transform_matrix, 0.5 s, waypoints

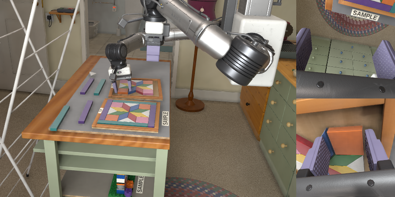R 542 51 895, -18 0 -98, 98 2 -18, 54. L 419 368 1156, 0 0 -100, 0 -100 0, 94. Base. Camera 431 1311 1419, 0 -91 -41, -100 -2 5
right matrix: -0.023 0.984 -0.178 0.542 1.000 0.023 0.000 0.051 0.004 -0.178 -0.984 0.895; gripper: 0.054
left matrix: 1.000 0.001 0.000 0.419 0.001 -1.000 0.000 0.368 0.000 0.000 -1.000 1.156; gripper: 0.094
base: 0.000 0.000 0.000

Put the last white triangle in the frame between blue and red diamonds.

right matrix: -0.063 0.985 -0.161 0.557 0.998 0.063 -0.001 0.032 0.009 -0.160 -0.987 0.915
left matrix: 1.000 0.001 -0.001 0.419 0.001 -1.000 0.000 0.369 -0.001 0.000 -1.000 1.156
